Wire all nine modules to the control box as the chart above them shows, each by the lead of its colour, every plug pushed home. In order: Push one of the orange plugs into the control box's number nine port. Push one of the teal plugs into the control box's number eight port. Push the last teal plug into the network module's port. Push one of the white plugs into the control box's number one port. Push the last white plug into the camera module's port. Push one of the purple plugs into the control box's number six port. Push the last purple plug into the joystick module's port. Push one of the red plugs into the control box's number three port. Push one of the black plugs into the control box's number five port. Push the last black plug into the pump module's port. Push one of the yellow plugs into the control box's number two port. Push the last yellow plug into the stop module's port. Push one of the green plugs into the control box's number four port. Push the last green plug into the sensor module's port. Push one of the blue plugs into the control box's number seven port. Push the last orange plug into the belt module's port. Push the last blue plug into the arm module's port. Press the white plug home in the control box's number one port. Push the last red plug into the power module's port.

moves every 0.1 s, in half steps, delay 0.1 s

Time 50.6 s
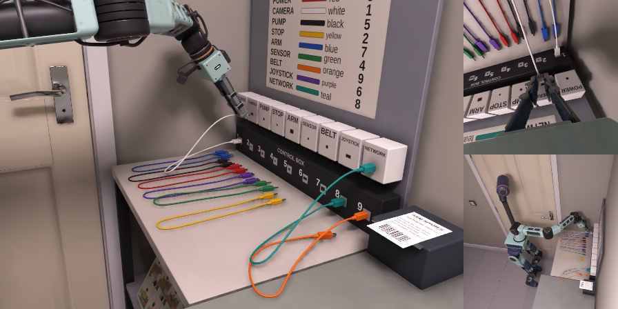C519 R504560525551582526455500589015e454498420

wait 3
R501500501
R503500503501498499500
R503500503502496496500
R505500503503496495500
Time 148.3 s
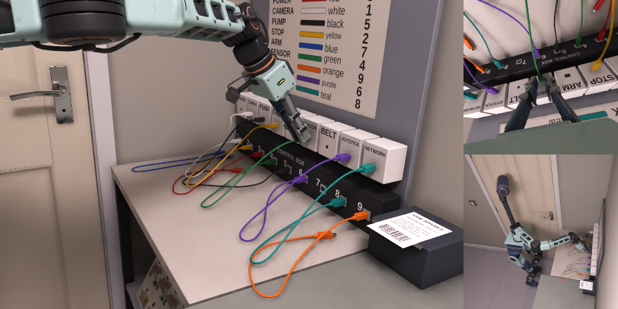C519 R538560467551582526455500589018e457496374

R464472508
R446472521e495478494
R431482542e498484507
R423494558e503486524
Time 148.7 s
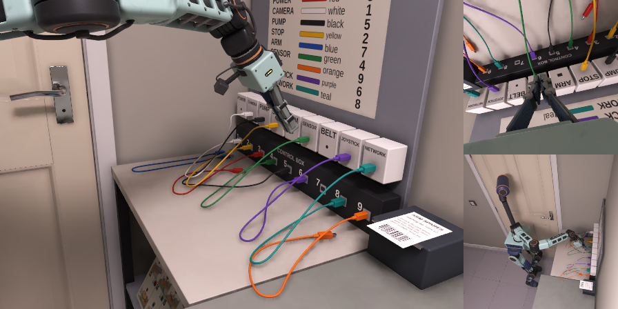C519 R530555469552581527454500589000e456492371

R416500568e505488536
R416502568
R417502566
R418500564e503488548
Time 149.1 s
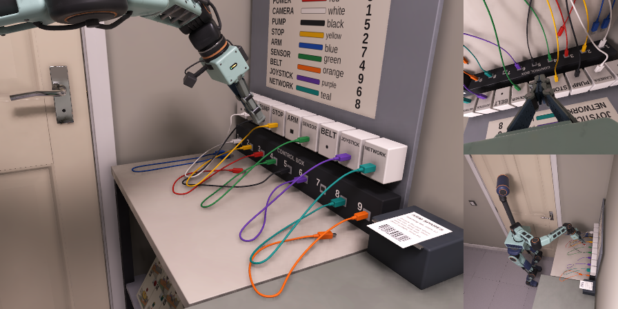C519 R513554483552581526455500589000e456489379

R417500566500498503500e504498555
R416500568e502498560
R416500568e499492565
R415500567e496492571
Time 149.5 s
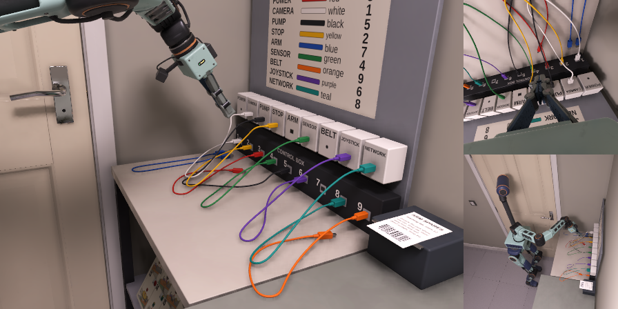C519 R494554497551582527454500589000e457487390

R417502566e493496570
R422504563e491502569
R444514557
R469530549
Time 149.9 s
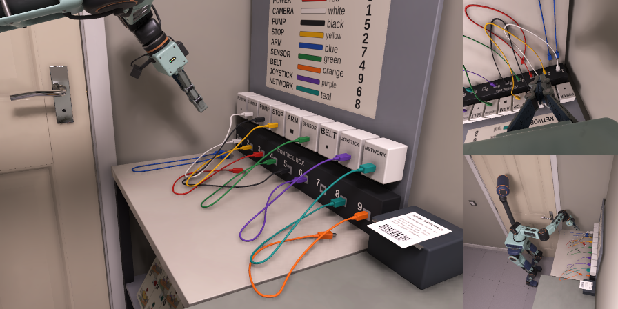C519 R476555511551582527454500589000e455486406

R505548536
R531564529
R542572524e505550514
R544572523e503554516
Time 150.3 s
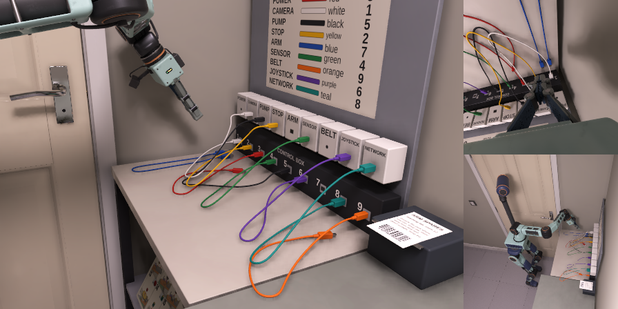C519 R476565520551582526454500589000e454492416

R545572521e500550518
R545570521e497546521
R543568521e496548520
R537560521501498499521
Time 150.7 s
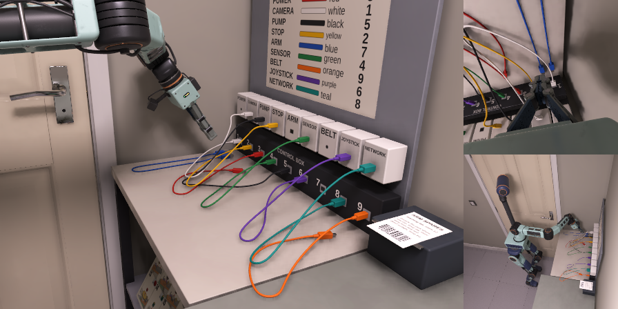C519 R485580525551582526454500589000e454503421

R523540517
R511522512
R505510506
R503504503
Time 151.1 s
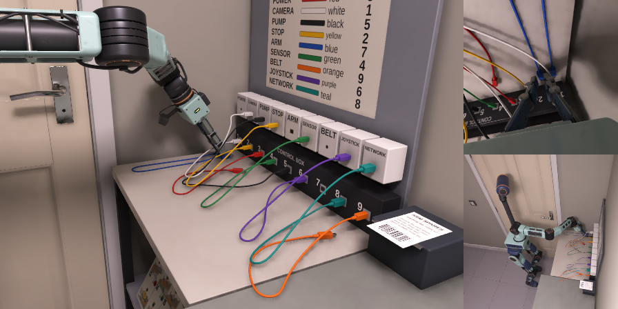C519 R490590529551582527454500589021e453509425

hold
hold
hold
R503506500
R505512503500502500500
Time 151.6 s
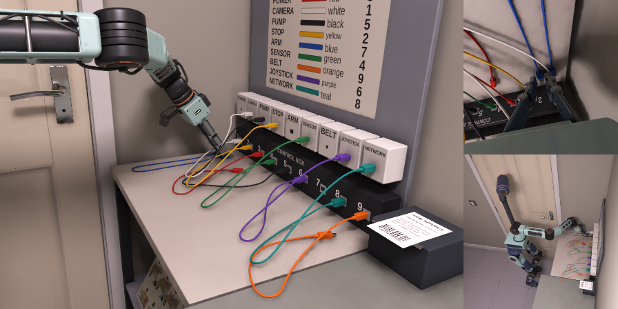C519 R491590530551582527454500589021e453510426

R505516503
R503516503
hold
R500504500
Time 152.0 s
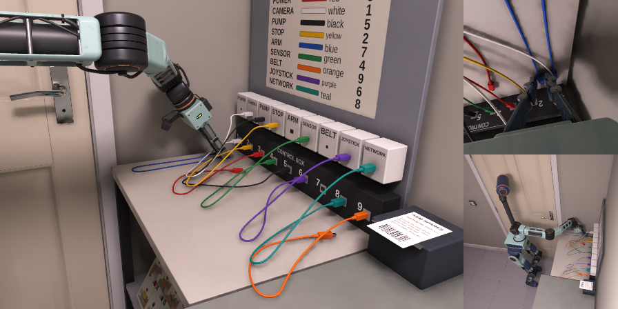C519 R492594530551582526454500589021e452511427

hold
R501500499500500500479
R500500500
hold
hold
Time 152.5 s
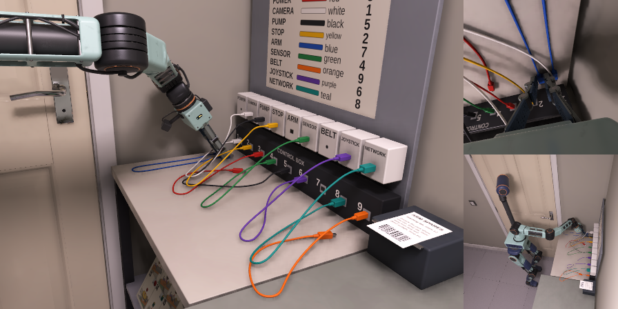C519 R492594530551582527454500589015e452511427

R500500500
hold
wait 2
R500488500
R500472500
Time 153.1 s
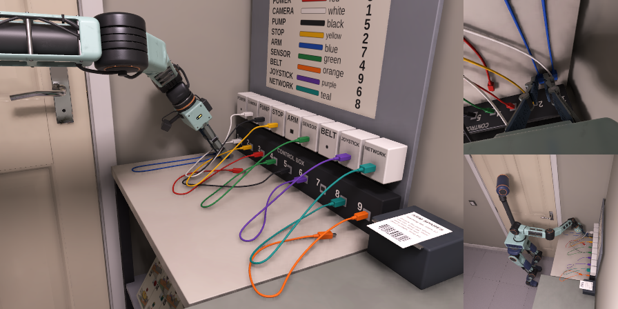C519 R492594530551582527454500589014e452511427

R500446500e505476493
R501422501e503464492
R501406499e502452493
R501400499e499444493
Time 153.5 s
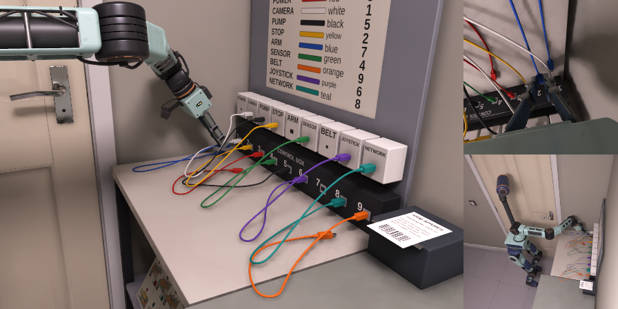C519 R492583530551582527454499589014e453506425

R500396500e497448497
R500404500e496454498
R501426501e494462500
R501454501e496478501
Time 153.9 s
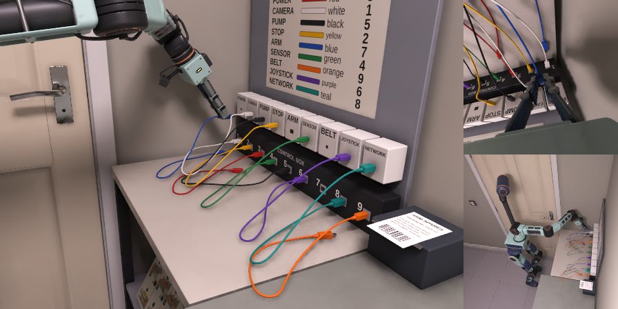C519 R492561530551582527454500589014e452494424

R501478501
R500490500
hold
hold
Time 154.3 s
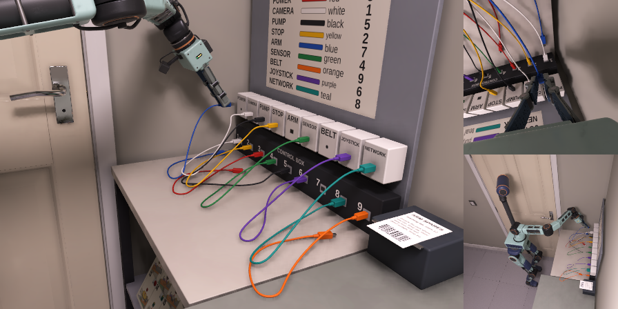C519 R492554530551582527454500589014e452491423

hold
hold
R505500485
R511500464
R520500435
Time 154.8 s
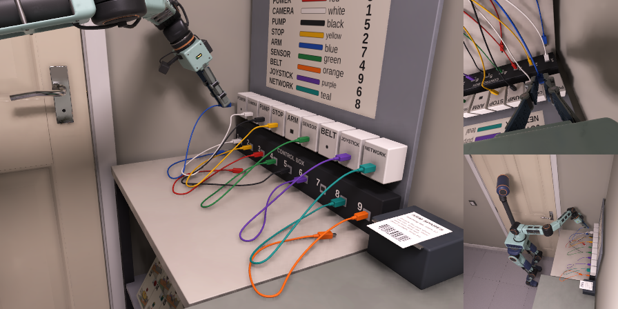C519 R492554528551582526454500589014e452491422

R525500414e521492418
R529500403e518494409
R529500400499502501500e513494406
R530500398e507492406
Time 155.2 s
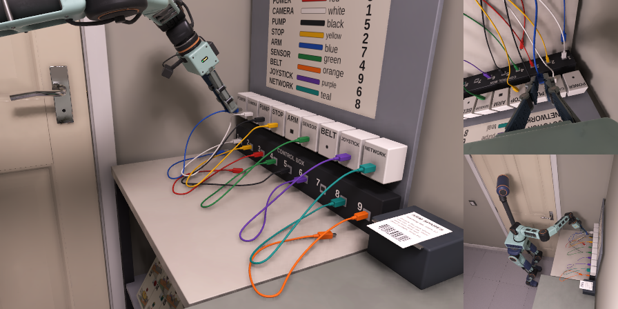C519 R498554509552581527454500589014e456489405

R529502400e501492408
R530500398e496494408
R530500401e490494410
R529500400e486496411
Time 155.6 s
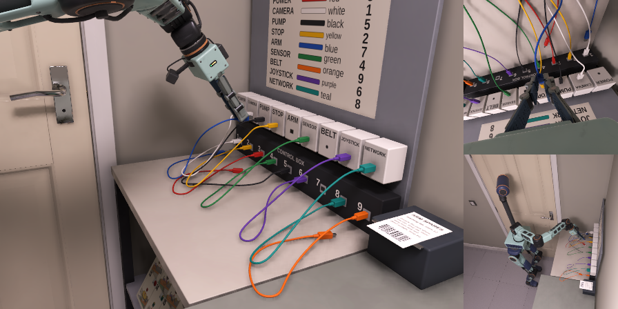C519 R505554487552582526455500589014e457487384

R529500400e481498412
R530500401e477498416
R530500401e474502419
R529500400e470504420
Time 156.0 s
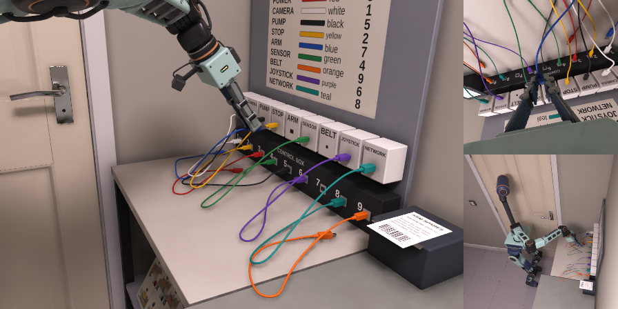C519 R511554465551582526455500589014e452487364

R529502400e468504427
R530508413e471508440
R534516427e477512453
R537536460499502499500e497524484
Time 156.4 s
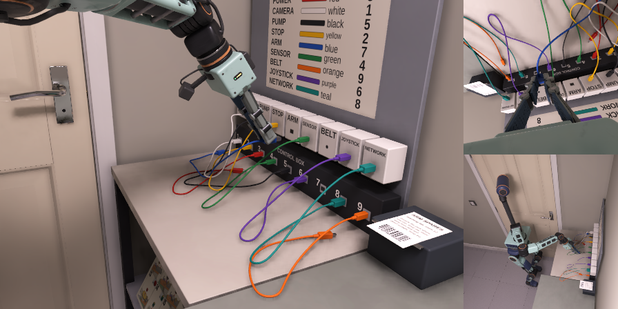C519 R518555445551582526455500589014e446488348

R542554490e514534509
R543564513e523540525
R544570520e526542536
R544572523e526548538
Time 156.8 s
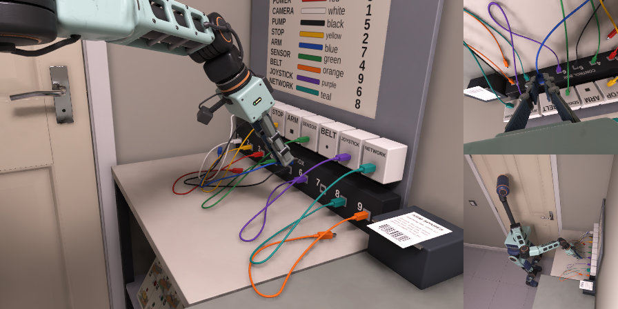C519 R527567443551582525455500589014e447495348

R542570524e524552540
R541562522
R540556521
R530534516
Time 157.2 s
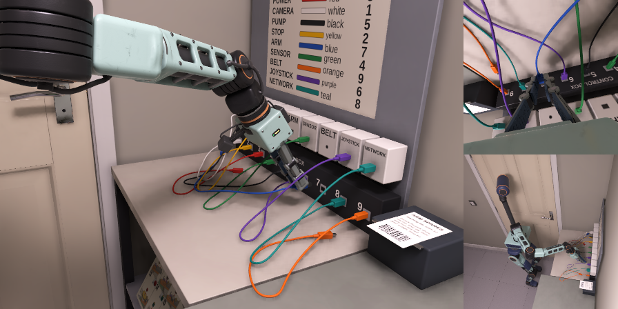C519 R536582448551582525455500590014e452505357

R519518510
R511504506
R505502503500500500500
hold
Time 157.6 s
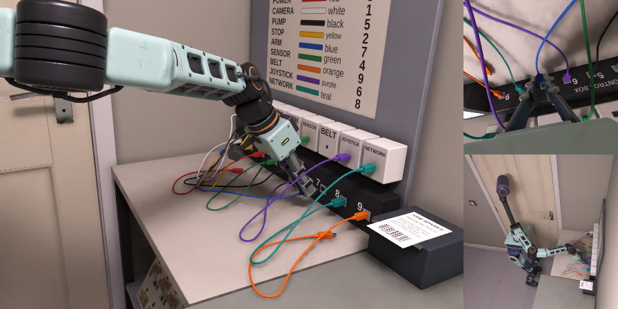C519 R540586450552582525455501590014e454508362

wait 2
R501500501
R504500502
R505500503
R505500503
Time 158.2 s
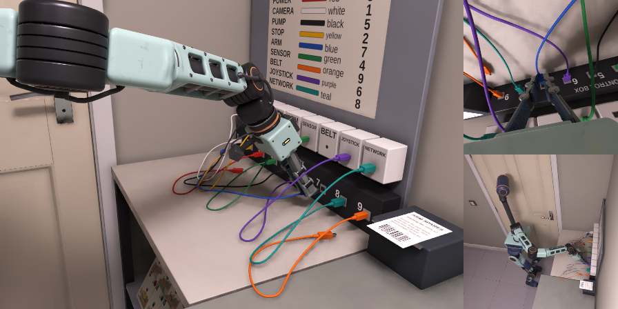C519 R541586450552582525455500589014e455509362

R505500503500502500500
R508500503
R508500503
R508500503
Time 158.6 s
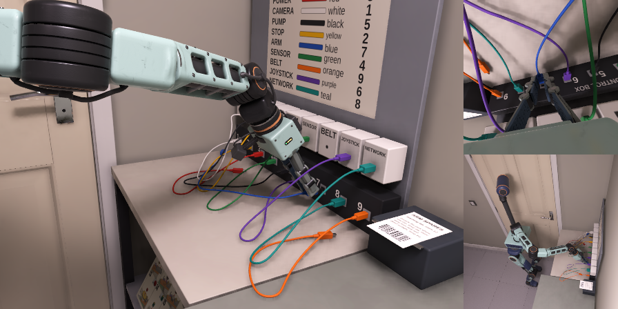C519 R542586451552582525456501590014e455509364

R512500505503502500500
R515500508
R517500507500500500500e503510513
R518500508
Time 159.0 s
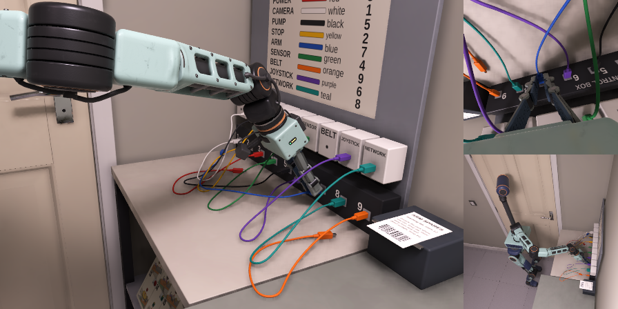C519 R544586452552582525457499590015e456509366

R518500508
R521502508
hold
hold
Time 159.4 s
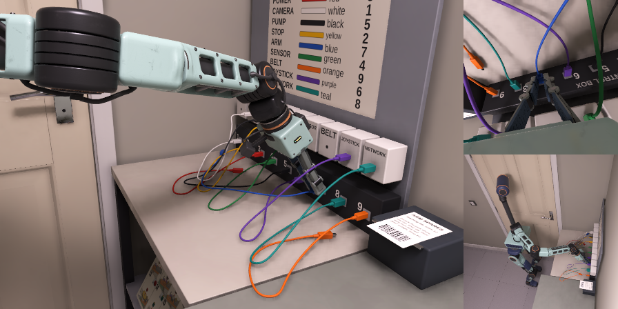C519 R546586453550583525457499590014e456510369

R506502500
R499502499
R497500497
hold
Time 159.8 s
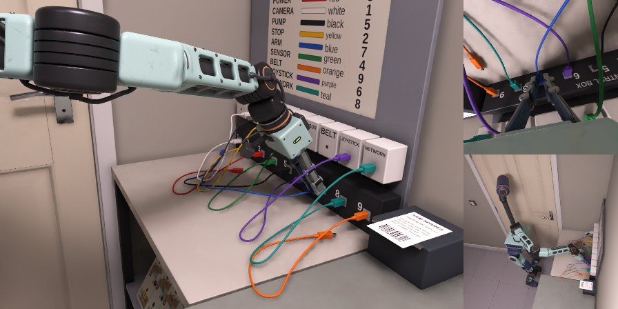C519 R546586453552582525456499590014e456510367

hold
R499500499500500500514
R499500499500500500507
R499500499
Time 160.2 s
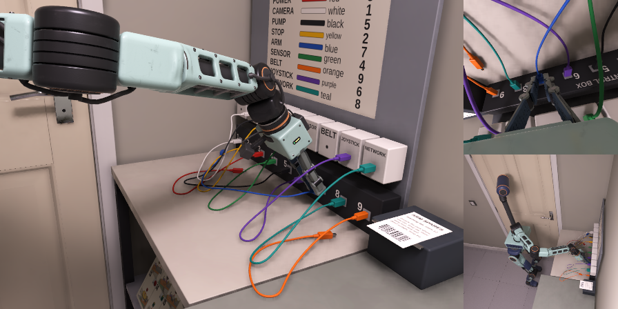C519 R546586453552582526456499590017e456510367

hold
hold
hold
R493490498
R482480492
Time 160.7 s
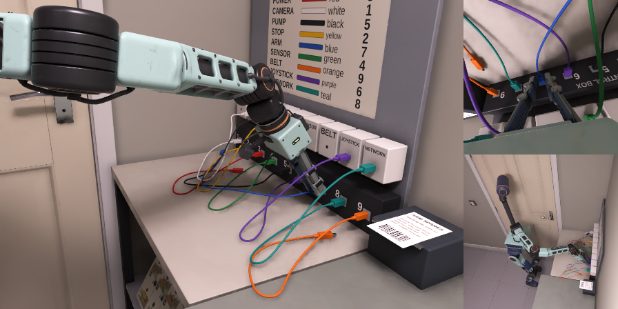C519 R546586453552582526456499590022e456510367

R464468481500502500500e488478462
R445462474499504501500e483468454
R428460467499506501500e475462442
R417464461500506500500e469464434
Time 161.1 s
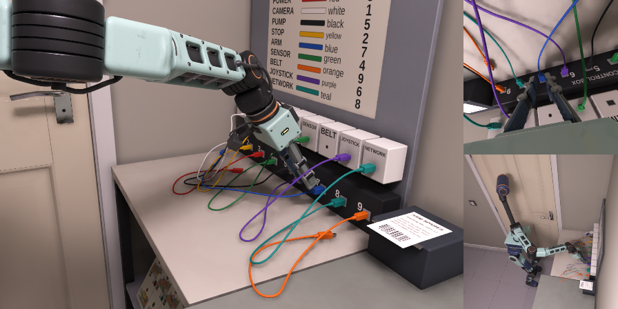C519 R538579449552582524458500591022e454505360

R418462458500508500500e467464438
R425468454500510503478e467470444
R454476445500512503500
R489486433500516503500
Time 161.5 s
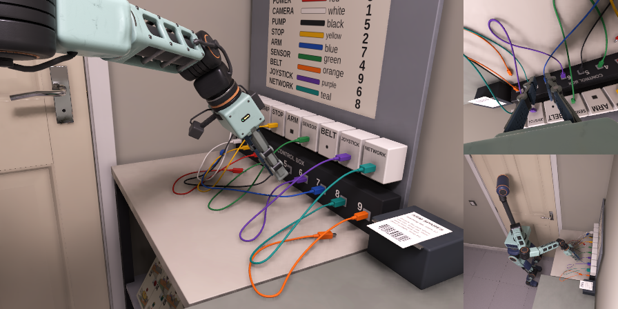C519 R521571439554581521464500593022e446497346

R520496423500520503500
R542504420499522501500e487500482
R551522439500518500500e498522491
R550540463500512500500
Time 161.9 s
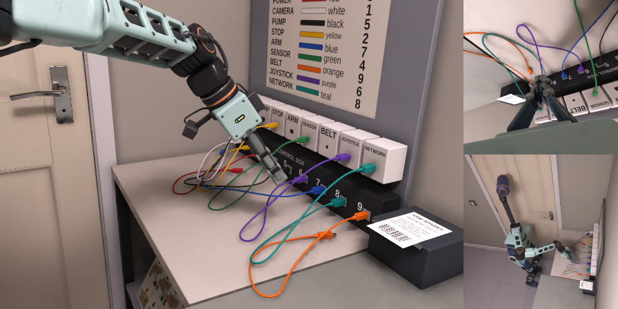C519 R524570423556582513477500597000e441495339

R550556488
R547566501
R543564507e521546530
R538556504499500499518e518546524
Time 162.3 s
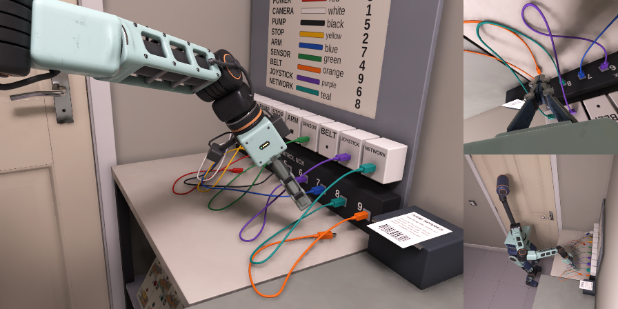C519 R535581419556582510482500598000e445502342

R526538499e510526515
R514520498e504510507
R506510498
R501502499
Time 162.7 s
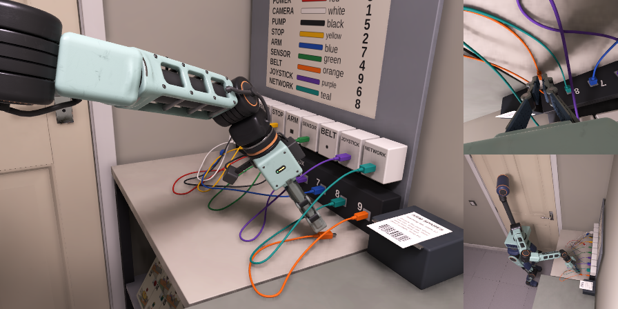C519 R541590419557582510482500598015e447509346

hold
hold
hold
R507508499
R513514499503502500500
